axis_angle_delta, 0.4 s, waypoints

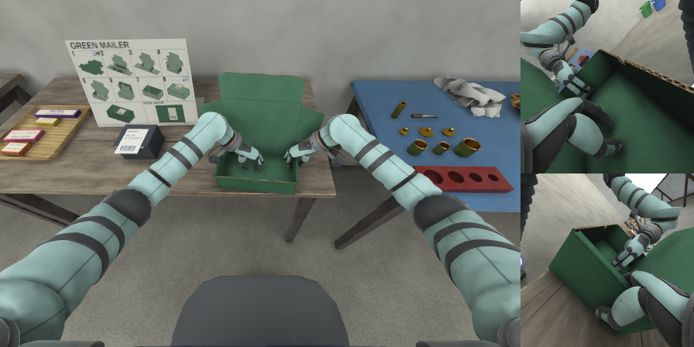R 534 -120 803, 1 4 -100, 13 99 4, 4, tips 14 32 103, 20 48 104, 4 49 102. L 532 33 795, 0 1 -100, 0 100 1, 22, tips 12 -22 105, 18 -57 105, 4 -56 105. Base. Head 0 48. Camera 144 -1 1339, 56 0 -83, 0 -100 0

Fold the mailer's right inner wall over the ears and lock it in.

right position: 0.0 0.2 -0.1; rotation: -0.82 0.44 0.36 0.2; gripper: 0.0; thumb: 0.3 2.5 -1.3; index: -0.3 -1.4 -0.6; middle: 0.0 -0.5 -0.2
left position: -0.5 0.0 4.1; rotation: -1.00 -0.01 0.08 0.4; gripper: 2.1; thumb: 0.0 0.0 0.0; index: 0.0 0.0 0.0
base: 0.0 0.0 0.0
